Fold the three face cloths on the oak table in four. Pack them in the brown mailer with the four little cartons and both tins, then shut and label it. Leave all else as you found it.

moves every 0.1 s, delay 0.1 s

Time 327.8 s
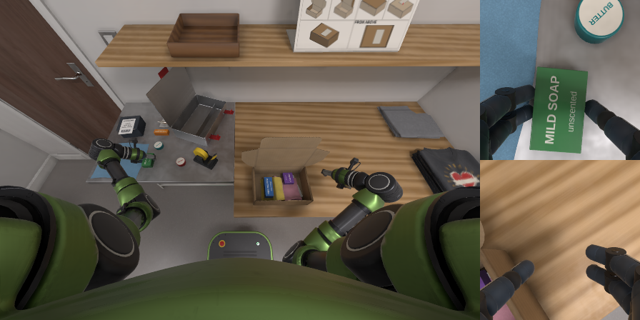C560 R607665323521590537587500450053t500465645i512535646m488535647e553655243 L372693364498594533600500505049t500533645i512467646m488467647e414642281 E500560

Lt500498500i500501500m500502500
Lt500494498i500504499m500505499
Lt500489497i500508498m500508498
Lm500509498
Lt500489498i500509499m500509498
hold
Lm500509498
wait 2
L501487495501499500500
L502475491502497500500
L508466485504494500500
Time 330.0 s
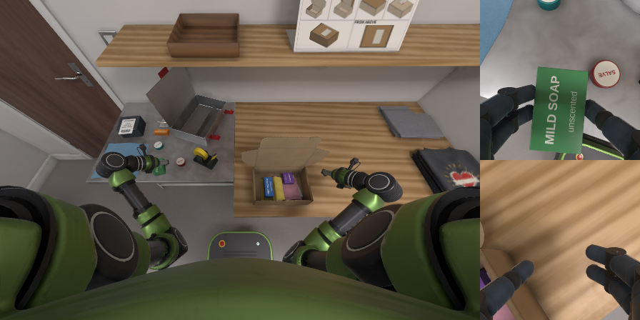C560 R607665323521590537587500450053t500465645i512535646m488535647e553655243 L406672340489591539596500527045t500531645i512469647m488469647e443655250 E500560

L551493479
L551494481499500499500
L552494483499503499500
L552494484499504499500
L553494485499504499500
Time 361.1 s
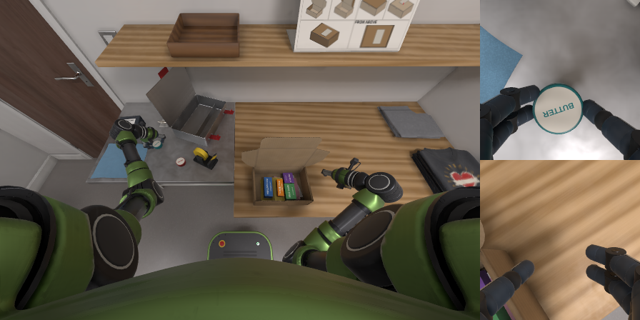C560 R607665322521590537587500450053t500465645i512535646m488535647e553655242 L381688387487596524589500547043t500530645i512471646m488468646e418638292 E500560

L531473460504501502500
L534479456503502501500
L534482455502502501500
L534485454501502500500
L535487454501502500500
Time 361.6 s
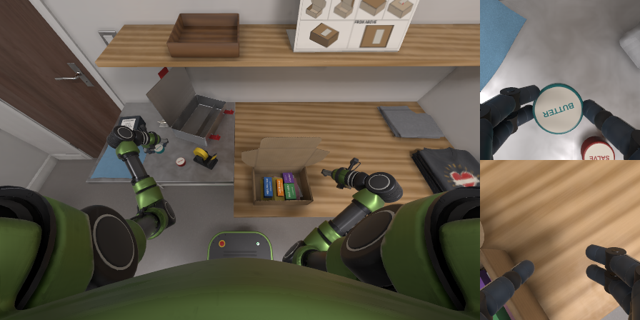C560 R607665323521590537587500450053t500465645i512535646m488535647e553655243 L395676369485594530590500545043t500530645i512471646m488468646e431650272 E500560

L536488454501502500500
L537489455501503500500
L538491458
L540493463500503500500
L542494468500503500500
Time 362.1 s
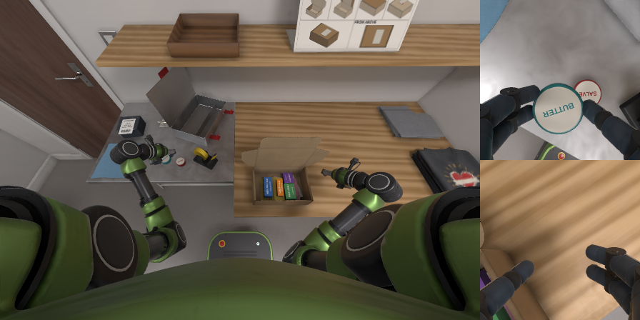C560 R607665323521590537587500450053t500465645i512535646m488535647e553655243 L409671351485593532591500542043t500530645i512471646m488468646e440654257 E500560

L544494472500504500500
L546495474500505500500
L548495476500505500500
L550496477500505500500
L552496477500505499500
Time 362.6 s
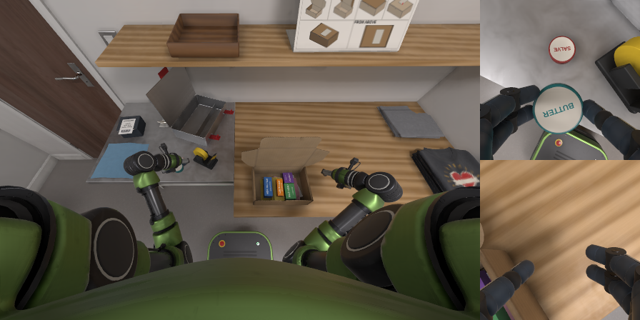C560 R607665323521591537587500450053t500465645i512535646m488535647e553655243 L428669339487593533593500536043t500530645i512471646m488468646e447655242 E500560

L553496478500506499500
L554496479500506499500
L555496481500506499500
L556496483500505499500
L557497485500505499500
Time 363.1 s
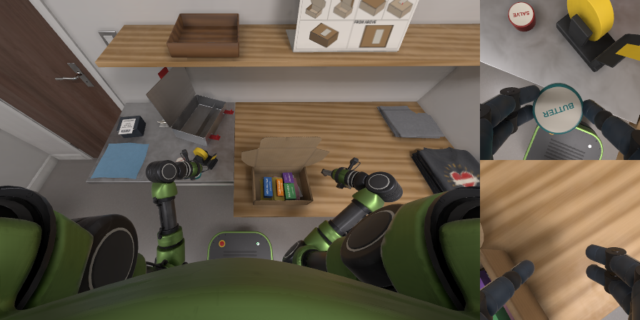C560 R606665323521591537587500450053t500465645i512535646m488535647e553655243 L454667330490593534596501528043t500530645i512471646m488468646e446653228 E500560

L557498487500505499500
L557498490500506499500
L556498493501506499500
L556499496501505499500
L555500498500505499500
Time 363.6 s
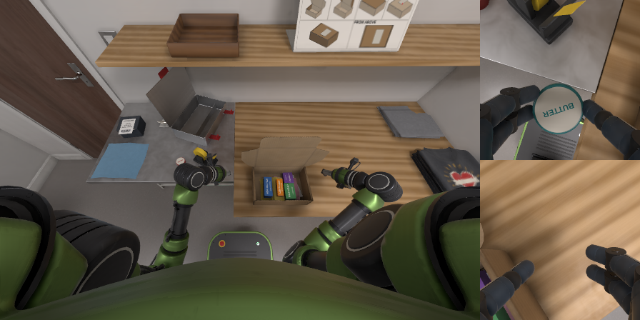C560 R607665323521590537587500450053t500465645i512535646m488535647e553655243 L477666325492593535598501521043t500530645i512471646m488468646e440653229 E500560

L556500499500505499500
L556500499500505500500
L556500500501505500500
L556500500501505499500
L556500500501505499500
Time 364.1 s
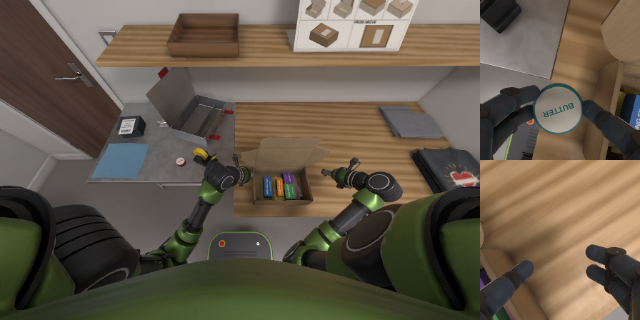C560 R606665323521591537587500450053t500465645i512535646m488535647e552655243 L504667325494593536599501514043t500530645i512471646m488468646e443655244 E500560

L556501500500505499500
L557501501500505499500
L556501501500505499500
L555502502501505499500
L554502502501505499500
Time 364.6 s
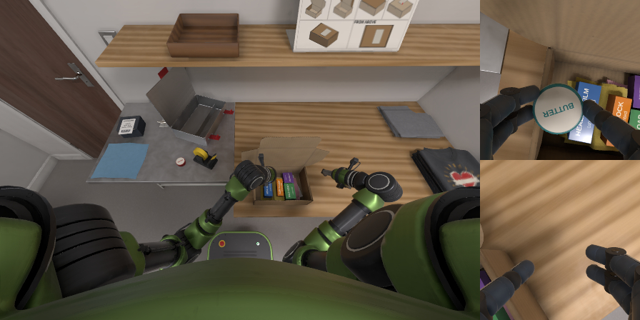C560 R606665323521591537587500450053t500465645i512535646m488535647e552655243 L526667326497593537600501507043t500530645i512471646m488468646e453654253 E500560

L555504502501504499500
L555506503501504500500
L556511506
L554517509501502499500
L545525511
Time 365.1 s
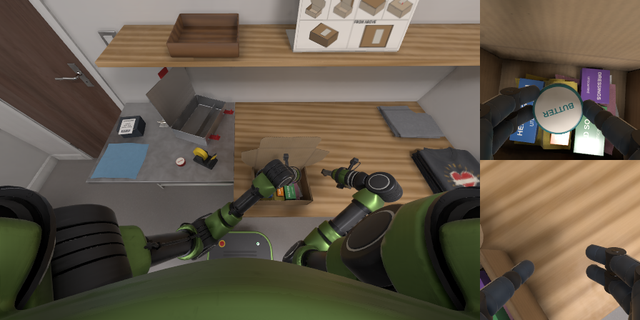C560 R606665323521591537587500450053t500465645i512535646m488535647e552655243 L551670328499593538600501501043t500530645i512471646m488468646e468651262 E500560

L532532511
L518533509500501499500
L507529506499501499500
L500519503
L498509501
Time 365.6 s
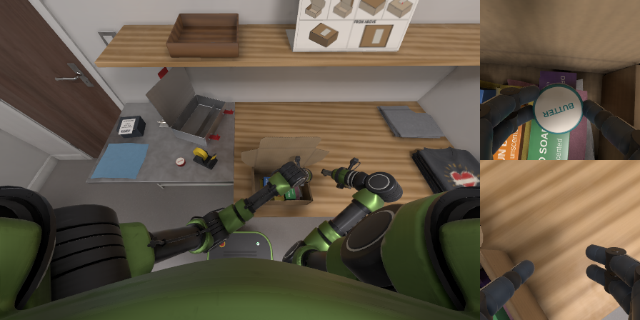C560 R606665323521591537587500450053t500465645i512535646m488535647e552655243 L565683332499593538600501500043t500530645i512471646m488468646e476648266 E500560

hold
hold
hold
L499500499t500495499i500504499m500505499
L500499499t500499500i500501500m500500501
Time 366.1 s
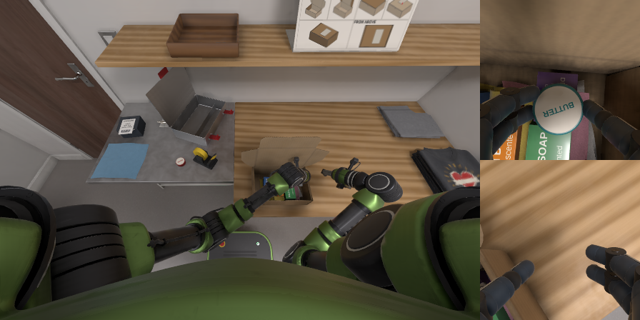C560 R606665323521591537587500450053t500465645i512535646m488535647e552655243 L565685333500593537600500500043t500530645i512471646m488468646e475648266 E500560

Lt500502500i500498500m500498500
Lt500503500i500497500m500497500
Lt500503500i500496500m500497500
Li500497500
Lm500498500
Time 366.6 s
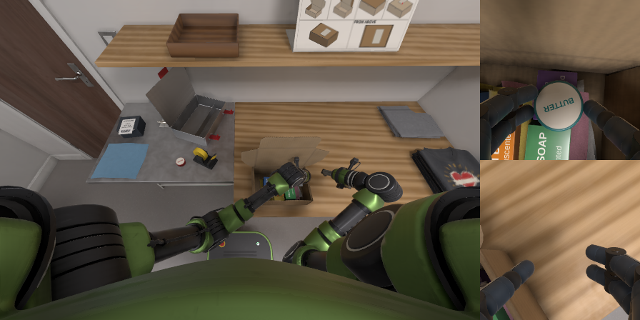C560 R606665323521591537587500450053t500465645i512535646m488535647e552655243 L565685333500593537600500500049t500533645i512468646m488466646e476648266 E500560

hold
hold
L498499499
hold
hold
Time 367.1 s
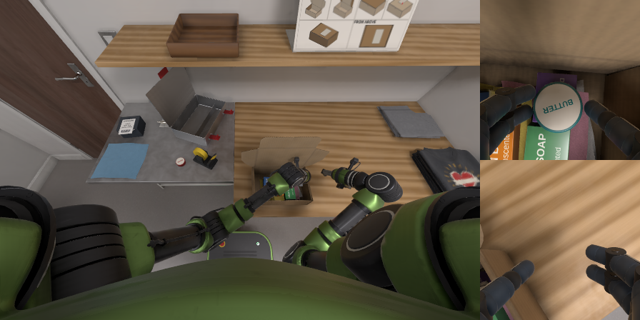C560 R606665323521591537587500450053t500465645i512535646m488535647e552655243 L565685333500593537600500500052t500534645i512467646m488464646e476648266 E500560

hold
hold
L499487496501500500500t500501500
L497475492i500499500m500499500
L490465487t500502500i500498500
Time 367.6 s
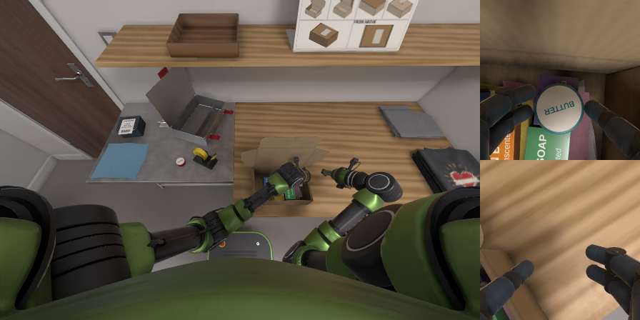C560 R606665323521591537587500450053t500465645i512535646m488535647e552655243 L565684332500593537600500500052t500534645i512467646m488464646e475648266 E500560

L480464485501499500500t500502500m500501500
L465468485500498500500i500498500
L453475488499498500500m500501500
L447484491499497500500
L446491494499497501500t500501500i500499500m500499500
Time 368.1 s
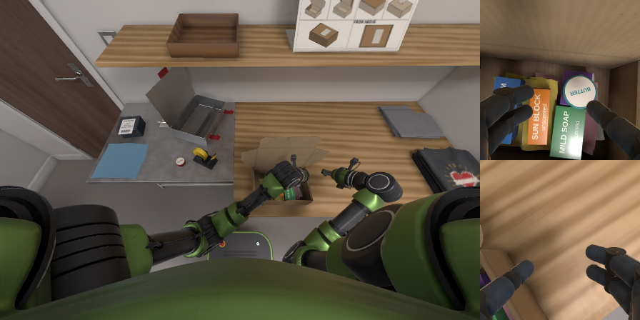C560 R606665323521591537587500450053t500465645i512535646m488535647e552655243 L552670327500593538600499501055t500536645i512465646m488464646e466651261 E500560

L446495497499496501500i500499500
L445497498499496501500
L444497498499496500500
L443498497500496500500t500501500i500499500m500499500
L443498497500496501500
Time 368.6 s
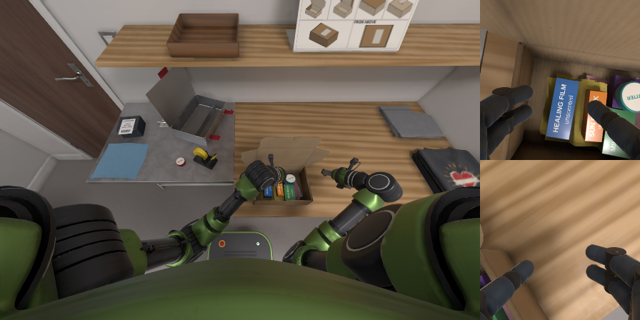C560 R606665323521591537587500450053t500465645i512535646m488535647e552655243 L531668325498593537600499506056t500537645i512464646m488464646e455654254 E500560

L442498498500496501500t500501500i500499500
L442498498500496501500i500499500
L442499498500496500500
L442499498500496500500
L443499499499496501500t500501500i500499500m500499500
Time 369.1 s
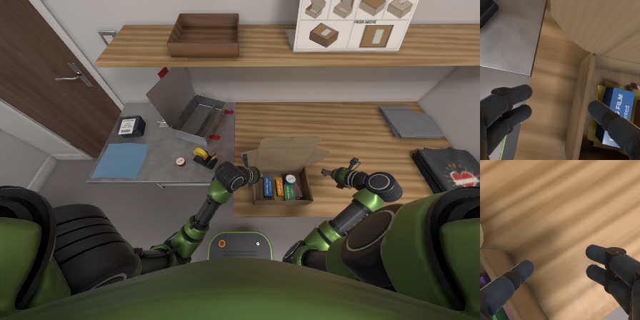C560 R606665323521591537587500450053t500465645i512535646m488535647e552655243 L506667325496593536599499512058t500538645i512463646m488463646e443655243 E500560

L443499499499496501500
L444499499500496501500t500502500i500499500
L444500501500495501500m500499500
L443500503501495501500i500499500m500499500
L442501506501494501500
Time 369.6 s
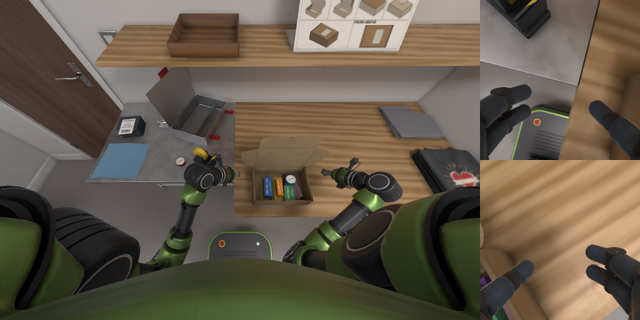C560 R607665323521591537587500450053t500465645i512535646m488535647e553655243 L481667325494593535598500518060t500539645i512462646m488462646e439653230 E500560

L442502508501494501500
L442503511500494501500
L442504514500495501500t500501500i500498500m500498500
L443504517501495501500
L445505518501495501500
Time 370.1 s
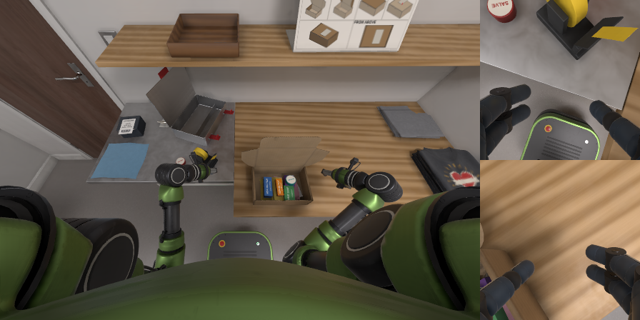C560 R607665323521590537587500450053t500465645i512535646m488535647e553655243 L456668329491593535597500526061t500540645i512462646m488462646e446653227 E500560

L449505520501495501500
L452506521500495501500
L456507524499495500500
L460509528
L464513536498498500500
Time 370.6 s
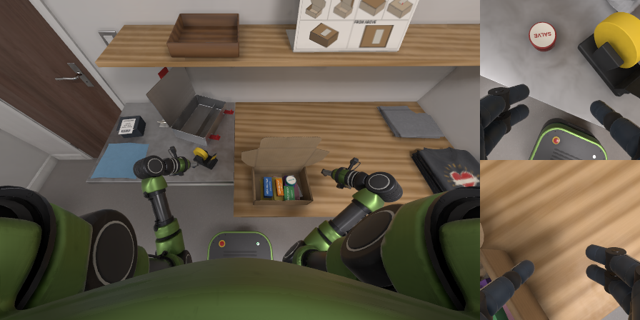C560 R607665323521590537587500450053t500465645i512535646m488535647e553655243 L432671340489593535594499533063t500540645i512460646m488460646e447655242 E500560

L467518542497499500500
L472524542496500499500
L478528537495500499500
L485529526495500499500
L491526517496500499500
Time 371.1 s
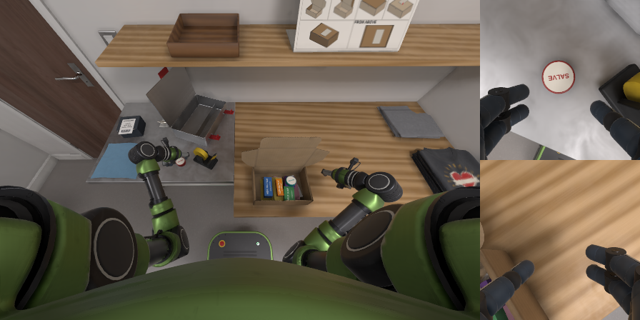C560 R607665323521591537587500450053t500465645i512535646m488535647e553655243 L420680355490595530594500534063t500540645i512460646m488460646e441654257 E500560

L496517508
L499508502
hold
hold
hold
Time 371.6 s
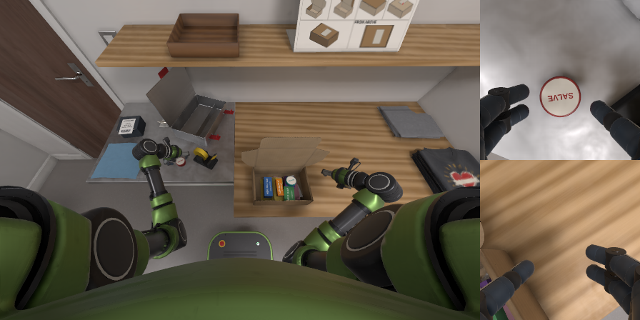C560 R607665323521590537587500450053t500465645i512535646m488535647e553655243 L418687360491596526594500534063t500540645i512460646m488460646e439653262 E500560

hold
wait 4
R492499499498499501500t500502500i500499500m500499500 L500508502499500499500t500497500i500502500m500502500
R483499498496498502500t500505499i500496499m500496499 L499516504t500494500i500504500m500504500
R473499497495496503500t500505500i500495500m500495500 L499519505t500498500i500501500m500501500
R466499496494496504500t500505500i500492500m500491500 L498516504499500500500t500495500i500504500m500504500
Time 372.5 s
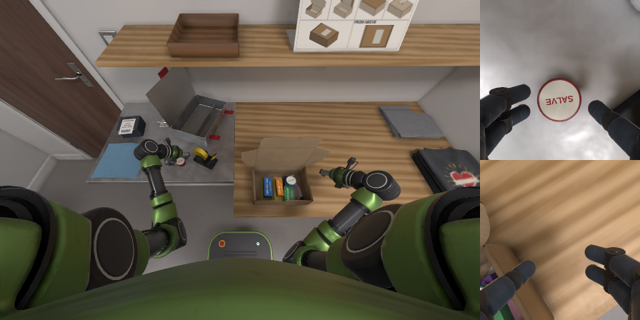C560 R602665322519592534588500452047t500468645i512532646m488532646e552655242 L418691361491596525594500534057t500537645i512463646m488463646e439653263 E500560

R462499495493495504500t500504501i500496501m500496501 L499510502t500495500i500505500m500505500
R461499494492495504500t500504500i500493500m500495500
R461500493493495505500t500505500m500495500 Lt500496500i500505500m500505500
R461501491493495505500t500505500i500495500m500494500 Lt500496500i500505500m500505500
R459503490494495506500t500505500i500495500m500495500 Lt500501500m500500501
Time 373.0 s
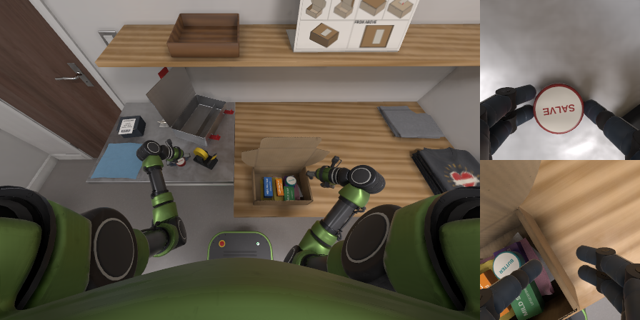C560 R586665320512596526591500457034t500474645i512524646m488525647e551654239 L418694362491597524594500534047t500532645i512468646m488467646e439653263 E500560

R458506489495495506500t500505500i500496500m500495500 Lt500501500i500505500m500499500
R459509488495495506500t500505500i500495500m500495500 Li500504500
R462511489496495506500t500505500i500495500m500495500 Li500501500
R469513491496495506500t500505500m500495500 Lt500496500i500501500m500504500
R477517494496496505500t500505500i500495500m500495500 Lt500491498i500504499m500507499
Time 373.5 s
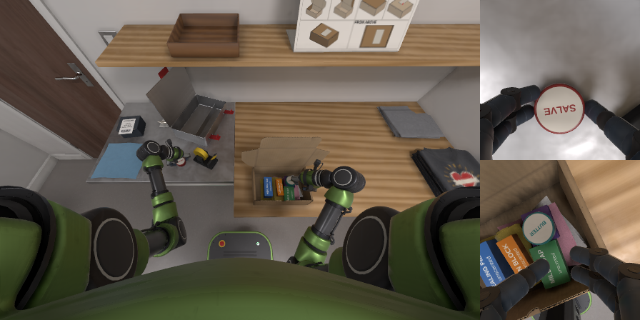C560 R567669315501598518593505465018t500482645i512517646m488517647e548653230 L418694362491597524594500534047t500533645i512471646m488467647e439653263 E500560

R484525497t500504500i500495500m500496500 Lt500488497i500507498m500509498
R489531498499499502500t500503499i500498499m500497499 Li500508498
R493532499t500502500i500497500m500498500 L500499499t500490498i500509498m500509498
R496527499t500503499i500498499m500497499
R498517499t500501500i500499500m500499500
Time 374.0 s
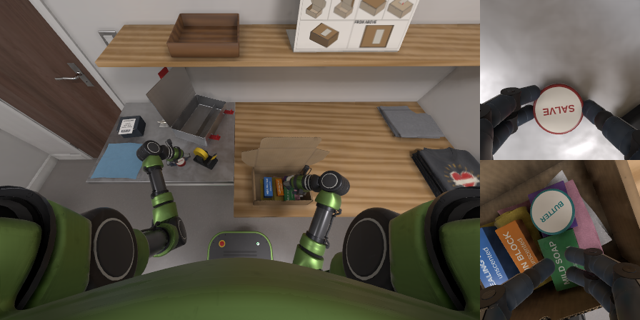C560 R562682315498599515594507467009t500487645i512513646m488512646e547652224 L418694362491597524594500534043t500530645i512472646m488468646e439653263 E500560

Rt500503499i500499499m500498499
Rt500499501i500500501m500500501
Rt500502500i500499500m500498500
Rt500504498i500497499m500496499
R501500499t500499500i500500501m500501500
R501503499t500498501i500501501
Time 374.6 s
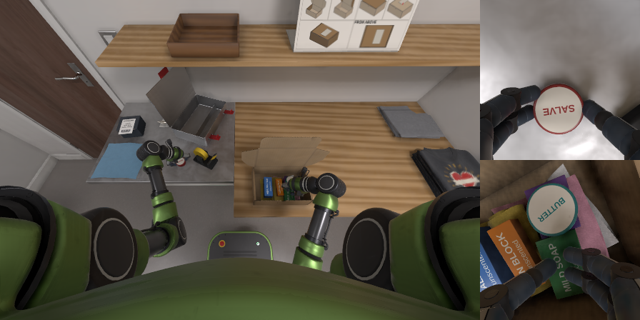C560 R562684315498599515594507467005t500489645i512511646m488510646e547652224 L418694362491597524594500534043t500530645i512472646m488468646e439653263 E500560

R500506499
R500507499
R500506500
R501504502
R501502504
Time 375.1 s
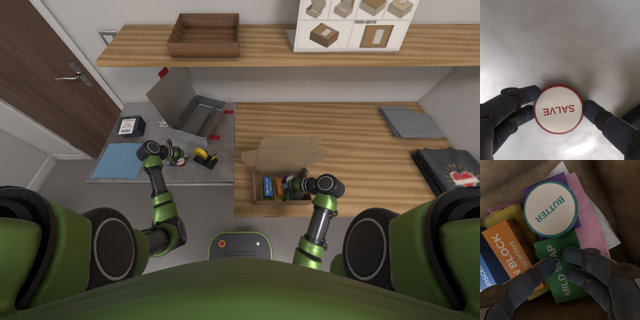C560 R562686315498599516594507467008t500487646i512512647m488512646e546652223 L418694362491597524594500534043t500530645i512472646m488468646e439653263 E500560

R501501506
R501501508
R501501508
R501501508m500502502
R501501507
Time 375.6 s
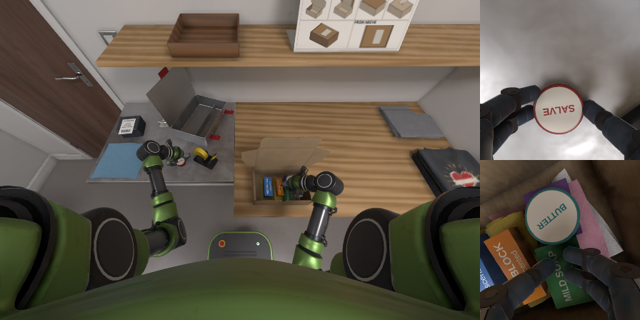C560 R562686318498599515594507467007t500487646i512512647m488511646e548652226 L418694362491597524594500534043t500530645i512472646m488468646e439653263 E500560

R501501506m500503502
hold
Rm500504502
Rm500505502
hold
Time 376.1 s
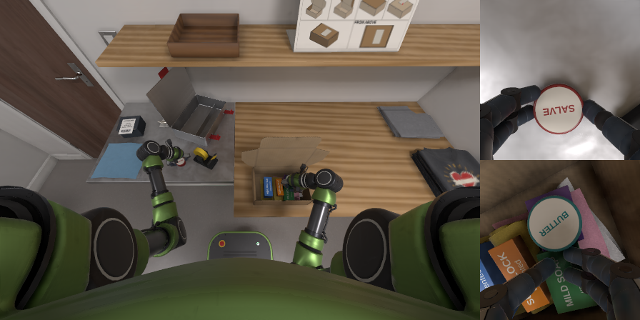C560 R563686320498599515594507466007t500487646i512512647m488510646e549653228 L418694362491597524594500534043t500530645i512472646m488468646e439653263 E500560

hold
Rm500506503
hold
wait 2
R501503500m500507502
R501503501
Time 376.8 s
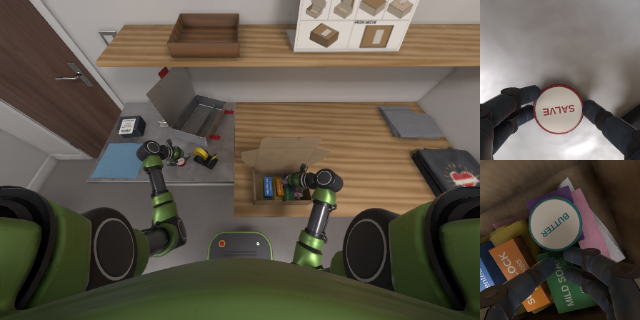C560 R563686320498599515594507466007t500487646i512512647m488511646e549653228 L418694362491597524594500534043t500530645i512472646m488468646e439653264 E500560

R501503503
R501503504
R501503505m500508503
R502502506
R502502506m500508504
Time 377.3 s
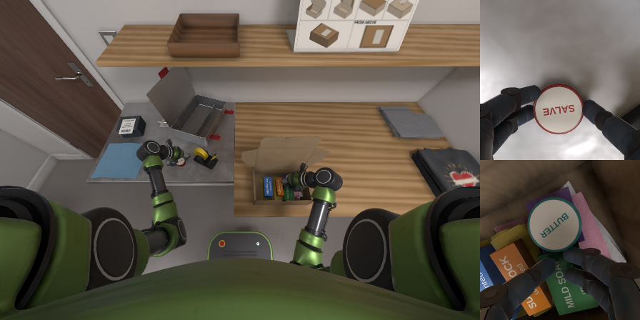C560 R563686322498599515594507467008t500487646i512512647m488511646e550653230 L418694362491597524594500534043t500530645i512472646m488468646e439653264 E500560

hold
R501503502m500508504
hold
hold
hold
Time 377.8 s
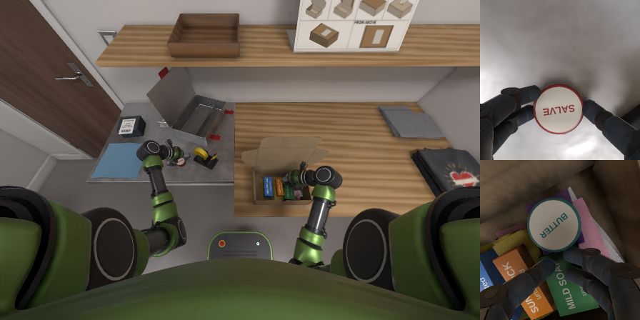C560 R563686323498599515594507467008t500487646i512512647m488511646e551653231 L418694362491597524594500534043t500530645i512472646m488468646e439653264 E500560

R501503502
R501503503m500509504
R501503504
R502503504
R502501503
R501499501
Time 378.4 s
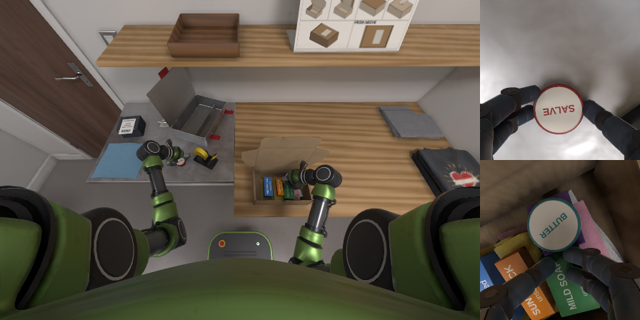C560 R563686324498599515594507467008t500487646i512512647m488512647e551654232 L418694362491597524594500534043t500530645i512472646m488468646e439653264 E500560

R501494498
R501488496t500499500i500501500m500508503
R502478495
R503470495t500497500i500502500m500500499
R507465495501501499500t500498500m500496497
